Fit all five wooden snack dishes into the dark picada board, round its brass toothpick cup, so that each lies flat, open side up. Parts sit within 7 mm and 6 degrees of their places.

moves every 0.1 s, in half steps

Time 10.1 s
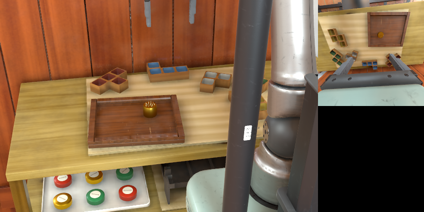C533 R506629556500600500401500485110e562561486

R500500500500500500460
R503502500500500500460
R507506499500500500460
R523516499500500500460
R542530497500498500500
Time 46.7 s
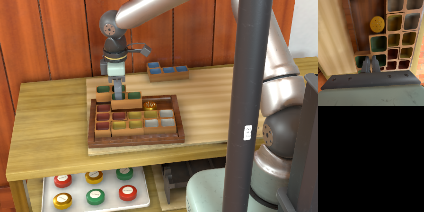C533 R467683547500600501507501400007e544584522

R500502500
R500504500
R500508500
R500510500
R500510500
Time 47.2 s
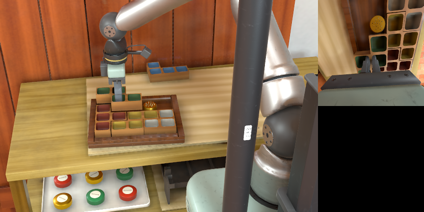C533 R467685547500600501507501400007e544585522

R500510500
R500510500
R500510500
R499510498
R499510498
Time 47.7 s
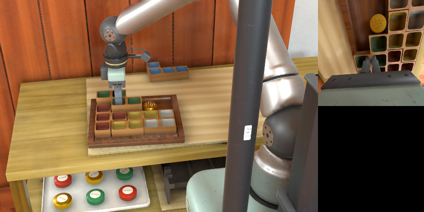C533 R467688547500600500506501400007e543586523

R499510498
R499510498
R499510498
R500510500
R501510502
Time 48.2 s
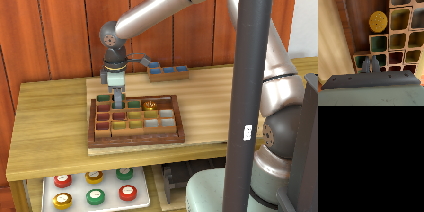C533 R466691546500600501507501400007e542587524

R500510500
R500506500
hold
hold
hold
R500502500500500500523
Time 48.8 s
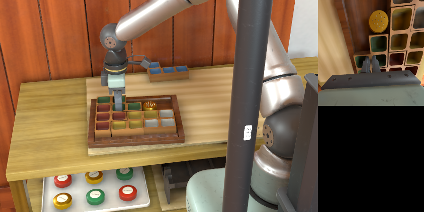C533 R467693546500600500507500400007e541588524

hold
hold
hold
R500498500
R500488500
R500476500
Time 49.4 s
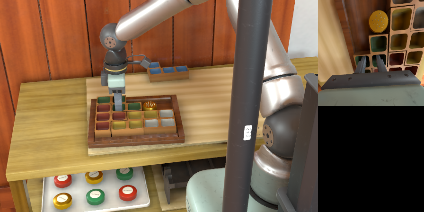C533 R467692546500600500507500400030e542588524

R503458503500502500500
R505444506500504500500
R513454523500518500500e521486494
R527478545500534500500
R541496570498552501500
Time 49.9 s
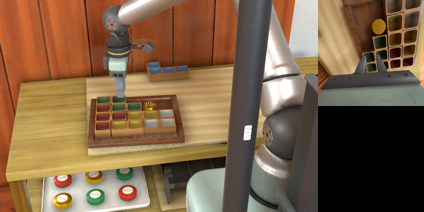C533 R470681552500600500492500400030e546584522

R550500583500566500500
R554500595500570500500
R554500595500572500500
R557502595500574500500
R556502594500572500500
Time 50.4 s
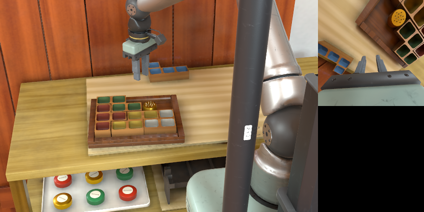C533 R485681577500600500432500427030e550586525

R556508594500572500500
R554514595500570500500e505536532
R546516581500560500500e504538533
R539516564502550499500
R524512539502532499500
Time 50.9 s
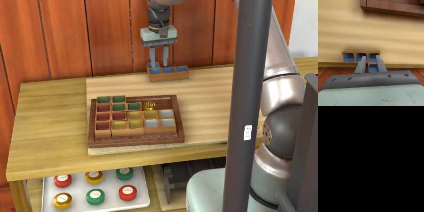C533 R497684598500600500403500475030e551595533

R511508520500514500500
hold
hold
R500508500500500500500
R501518502
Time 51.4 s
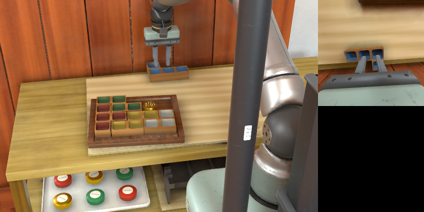C533 R500686602500600500401500486030e550597534

R501528502500502500500
R500534500
R500534500
R500528500
R500520500
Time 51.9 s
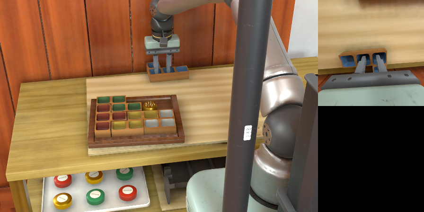C533 R500695603500600500401500486030e550600536

R500510500
hold
R500500500500500500470
hold
hold
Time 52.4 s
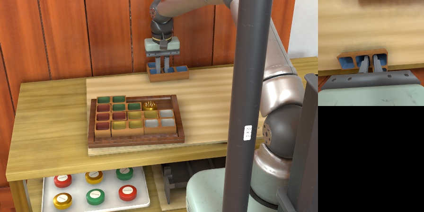C533 R500696603500600500401500486007e550600537

hold
hold
hold
R500488500
R500474500
R500446500
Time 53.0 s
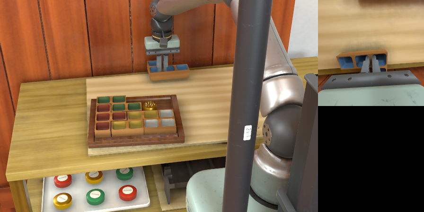C533 R500693603500600500401500486006e550599536

R500426497500496500500
R501428492500486500500
R499446486500474500500
R495470475500454500500
R498488466502438499500e524482491
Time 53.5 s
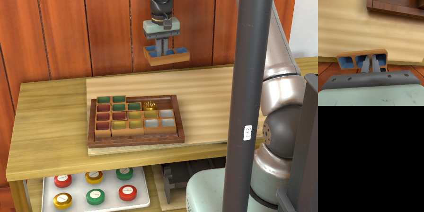C533 R500678599500600500406500466006e552592531

R497498461500432500500
R497500461500430500500
R497500461500428500500
R496500460500428500500
R497500461499428498500
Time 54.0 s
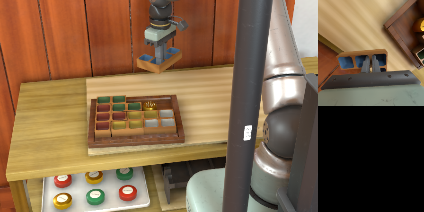C533 R499678588500600500449500414006e559588528

R496498460500428500500
R497498461500428500500
R496498460500428500500
R496500460500428500500e524496498
R497500461500428500500e526498500
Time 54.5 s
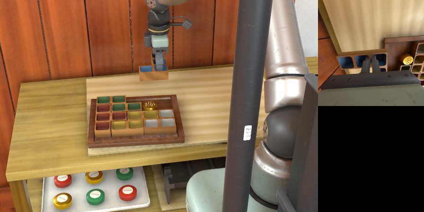C533 R497678577500600500516500401006e564585526

R497500461500428500500e521498501
R496500460500428500500
R497500461500428500500
R497500461500428500500
R496500460499428498500
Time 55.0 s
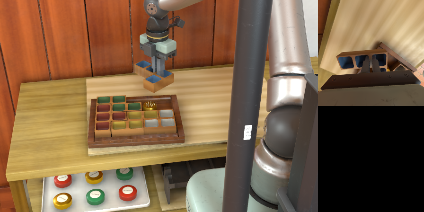C533 R496678567500600501575500434006e570584526

R496504460499428498500
R497512461498430501500e522512511
R497516461498432501500e521516514
R498518468500442500500e513516513
R497518477500456500500
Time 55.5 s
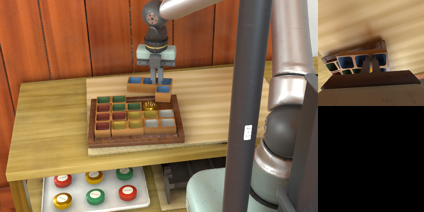C533 R496681557500600500599500488006e574587529

R499514486500474500500
R499506493500490500500
hold
hold
R500500500500500500500
R500504500500496500500
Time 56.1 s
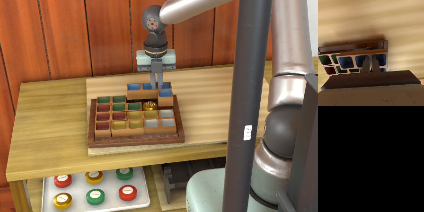C533 R495683554500600500600500505006e574589530

R502508499500494503500
R500510497
R500508500500500500500
R498510501
R500510500
